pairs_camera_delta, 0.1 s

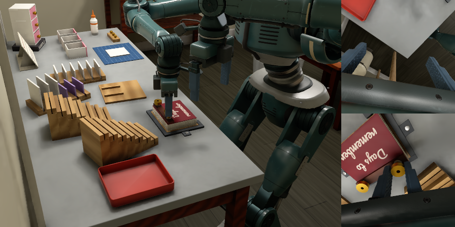R -7 -11 1193, -1 86 51, 5 51 -86, 23. L 97 -64 949, 0 87 50, 67 -37 64, 110. Base. Camera 1464, 0 -86 -51

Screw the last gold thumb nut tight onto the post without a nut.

R: position x=+0 y=+5 z=+3 grip=-10 | L: position x=+0 y=+0 z=+0
